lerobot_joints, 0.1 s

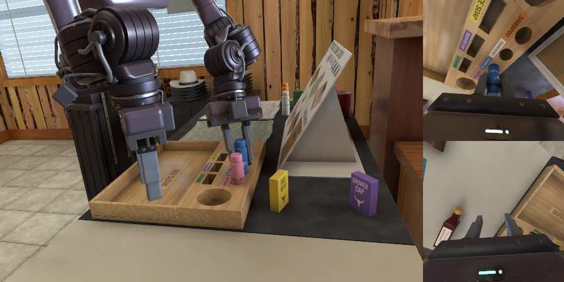R joints 3 -8 35 105 -32 -105 -53, 404 -364 132, 0 0 -100, -77 64 0, 49. L joints 24 6 -57 81 -44 -63 58, 425 -109 75, 24 -24 -94, 70 71 0, 26. Torso joints 836. Base. Camera 725 -691 341, -51 80 -33, 86 51 -9
{"right_j1.pos": 2.6, "right_j2.pos": -8.0, "right_j3.pos": 34.5, "right_j4.pos": 105.2, "right_j5.pos": -32.2, "right_j6.pos": -105.1, "right_j7.pos": -53.5, "right_grip.pos": 45, "left_j1.pos": 24.4, "left_j2.pos": 6.0, "left_j3.pos": -56.8, "left_j4.pos": 81.5, "left_j5.pos": -44.4, "left_j6.pos": -62.6, "left_j7.pos": 57.7, "left_grip.pos": 24, "t1.pos": 836.4, "forward.pos": 0.0, "left.pos": 0.0, "turn_left.pos": 0.0}

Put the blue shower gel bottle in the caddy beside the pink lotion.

{"right_j1.pos": 2.6, "right_j2.pos": -8.0, "right_j3.pos": 34.6, "right_j4.pos": 105.2, "right_j5.pos": -32.2, "right_j6.pos": -105.1, "right_j7.pos": -53.5, "right_grip.pos": 45, "left_j1.pos": 24.7, "left_j2.pos": 6.2, "left_j3.pos": -58.3, "left_j4.pos": 80.3, "left_j5.pos": -42.4, "left_j6.pos": -61.3, "left_j7.pos": 56.9, "left_grip.pos": 21, "t1.pos": 836.4, "forward.pos": 0.0, "left.pos": 0.0, "turn_left.pos": 0.0}
